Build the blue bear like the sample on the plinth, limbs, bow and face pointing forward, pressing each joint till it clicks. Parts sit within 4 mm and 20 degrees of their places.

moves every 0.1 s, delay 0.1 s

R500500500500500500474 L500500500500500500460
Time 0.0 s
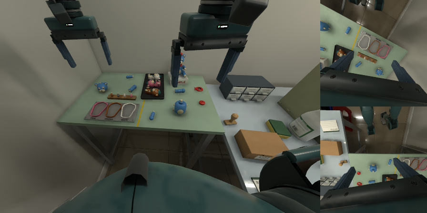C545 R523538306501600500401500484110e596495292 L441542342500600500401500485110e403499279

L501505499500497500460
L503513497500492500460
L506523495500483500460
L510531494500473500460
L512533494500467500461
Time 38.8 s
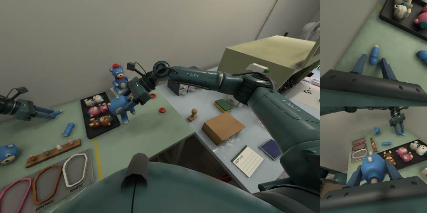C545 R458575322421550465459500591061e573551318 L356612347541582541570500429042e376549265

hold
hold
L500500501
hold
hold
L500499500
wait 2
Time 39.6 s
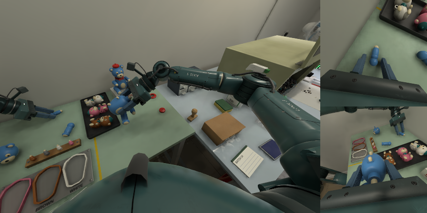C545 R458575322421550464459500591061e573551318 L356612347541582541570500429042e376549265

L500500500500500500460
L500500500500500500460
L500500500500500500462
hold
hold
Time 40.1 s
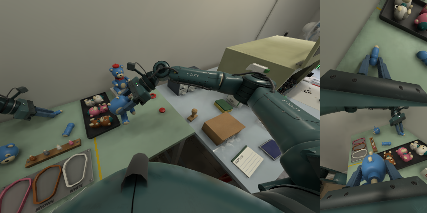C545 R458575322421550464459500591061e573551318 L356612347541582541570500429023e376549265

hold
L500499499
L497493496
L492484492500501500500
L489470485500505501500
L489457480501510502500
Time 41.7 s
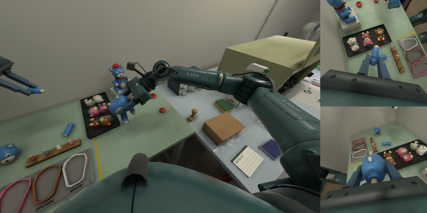C545 R458575322421550464459500591061e573551318 L386557332556583507490515402022e372526257

L557473494506530495500
L560482494506529494500e509494514
L562492494507528492500e509496516
L562499494507526491500
L562504494506523492500
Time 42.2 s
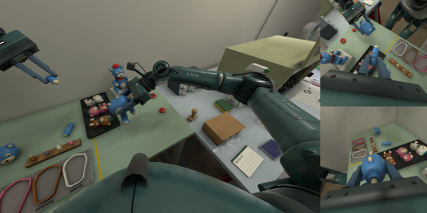C545 R458575322421550464459500591061e573551318 L418547328562577484443530423022e377524265

L563505494506522491500
L560508494505519492500e513505520
L557511492505516492500e512506518
L548515491504512494500e509507513
L537517490502507496500
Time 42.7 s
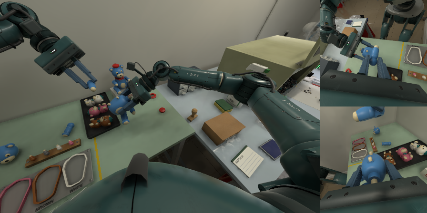C545 R458575322421550464459500591061e573551318 L447551324564571469426545450022e382526274

L523515493501503498500
L512511495
L504505498
hold
L500500500
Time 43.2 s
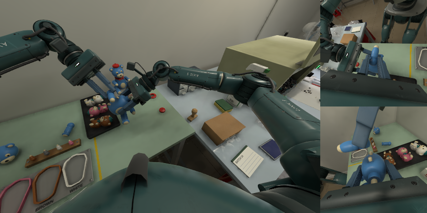C545 R458575322421550464459500591061e573551318 L459557320564569466424548456022e384530276

hold
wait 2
L501503502500498500500
L503507504499496500500
L504509504
L504508504500498500500
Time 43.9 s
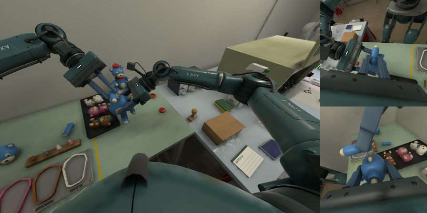C545 R458575322421550464459500591061e573551318 L460560322565569468426548453022e384531276

L504507503
L504507502
L503507502
L503507502
L502508500
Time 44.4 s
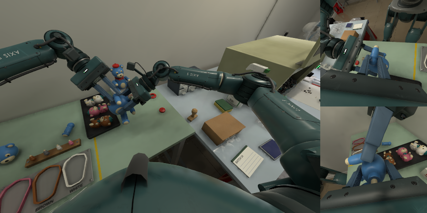C545 R458575322421550464459500591061e573551318 L462563323566569469427548452022e385532277

L501510499
L500513499
L500515499
L500517499
L500519498
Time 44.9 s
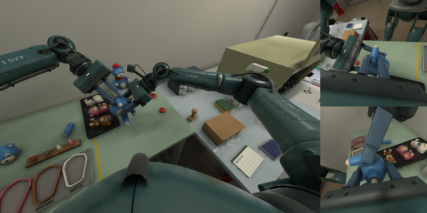C545 R458578322422551465459501591061e573552318 L462566323567567469428550452022e384534277

L500522498
L500523498
L499522498
hold
hold
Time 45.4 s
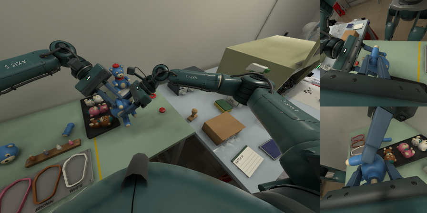C545 R458580322423553465459502591061e573552318 L462568323568566469429551452022e384536277

L500518498
Le501500501
hold
hold
L500511499
L500504499
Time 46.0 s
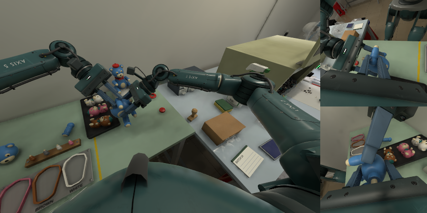C545 R458580322423553465459502591061e573552318 L462568323568566469429551452022e384535277

L501497500
L501493500
L500492500
L499491499
L499493499
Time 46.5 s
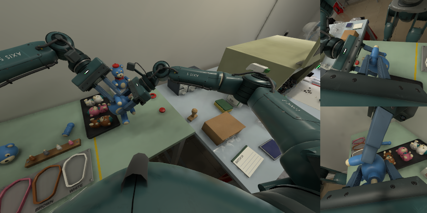C545 R458575322421550464459500591061e573551318 L462563323566569469427548452022e385532277

hold
hold
hold
L500500500500500500500
hold
hold
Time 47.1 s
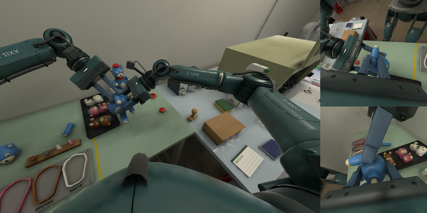C545 R458574322421549464459500591061e573551318 L462562323565569469426548452022e385532277

hold
L500499500500500500516
hold
hold
hold
hold
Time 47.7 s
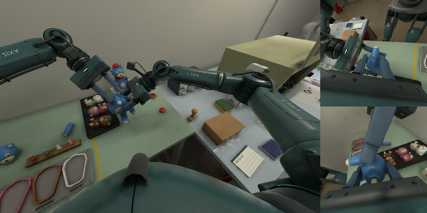C545 R458575322421550464459500591061e573551318 L462562323565569469426548452038e385532277

R500500505 L495495502500500499500
R498500512 L489488504
R497501519 L474486508502501502500
R496501525 L457490510505502507500
R496500524 L445504508508503511500
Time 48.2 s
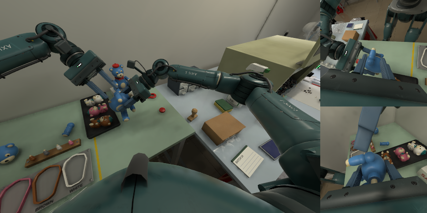C545 R457575329421550464459500591061e569552319 L454558325564571470425547454038e383530276

R497500516 L442521504510504515500e488496484
R499500508 L441533500512505518500e485498479
L441537499513507520500e485500478
L441538499513507521500
L441537500512507521500
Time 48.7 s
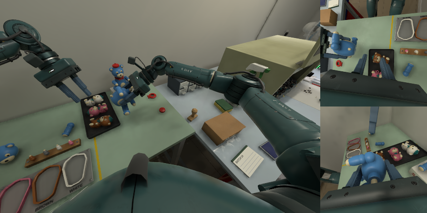C545 R456575335421550464459500591061e566552319 L422571327536592483409530470038e376529265

R500500500 L441537499511507520500
L443537499510506519500
L452537499508505516500
L464535499505504511500
L479527500503502506500
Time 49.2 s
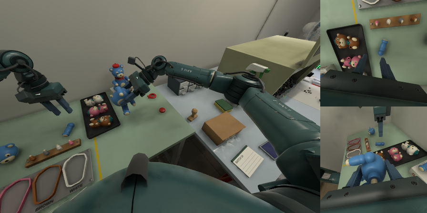C545 R456575335421550465459500591061e566552319 L395589327506600498402505483038e371534256

L492520500
L499510500
L500504500
hold
hold
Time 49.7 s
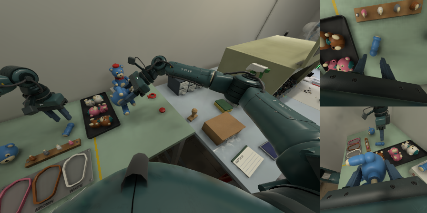C545 R456575335421550465459500591061e566552319 L390599327500600500401500485038e370537255

hold
L501505500500500500509
L501511500e501499502
L500519500500501500500
L500524500
L500525500500501500500
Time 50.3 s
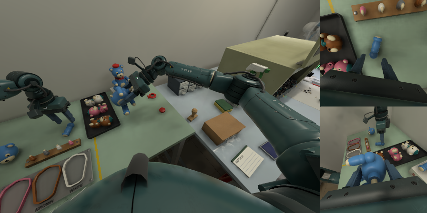C545 R456575335421550465459500591061e566552319 L390606327500600500401500486047e370538256

L500519500
L500513500
L500508500
hold
L500501500
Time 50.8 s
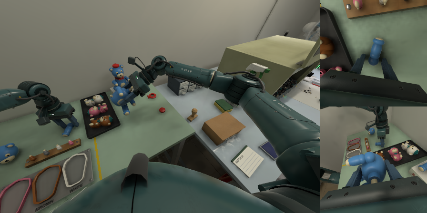C545 R456575335421550465459500591061e566552319 L390613328500600500401500487047e371540257

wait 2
L500500500500500500460
L500500500500500500460
L500500500500500500460
L500500500500500500462
hold
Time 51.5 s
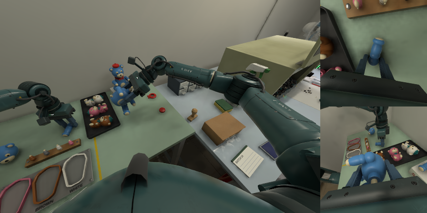C545 R456575335421550465459500591061e566552319 L390613328500600500401500486029e371540257

hold
L500495500
L500486500
L503471500501499499500
L509454501502498496500
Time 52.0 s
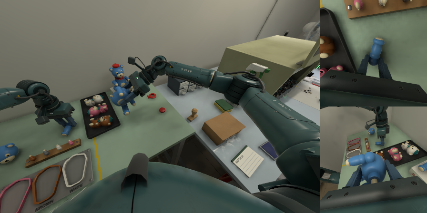C545 R456575335421550465459500591061e566552319 L390610328500600500401500486027e371539256

L520446501503496493500
L533445502504494490500
L544451503504492488500e501486500
L551456504504492486500e502487502
L555459504504492485500
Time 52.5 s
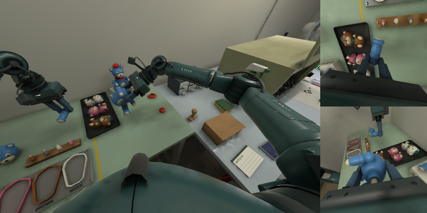C545 R456575335421550465459500591061e566552319 L403584328514599507404515478027e370533253

L555459503504492485500
L555460504503492486500
L557462504503493487500
L553474505502494489500e508490514
L545492506502496492500e509495516
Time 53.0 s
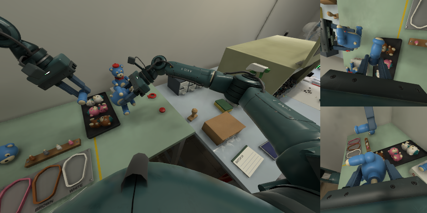C545 R456575335421550465459500591061e566552319 L433562330537591517415541466027e373528259

L532507507501498495500e507499513
L518512505e504502508
L507510503
hold
hold
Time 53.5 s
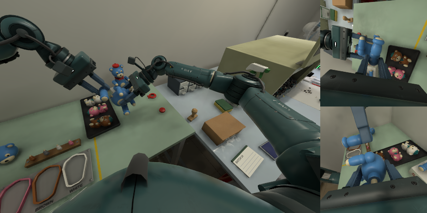C545 R456575335421550465459500591061e566552319 L448563332544588520420548464027e376527265

hold
L500500500
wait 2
L502504501501501500500
L504508502501502500500
L505510502
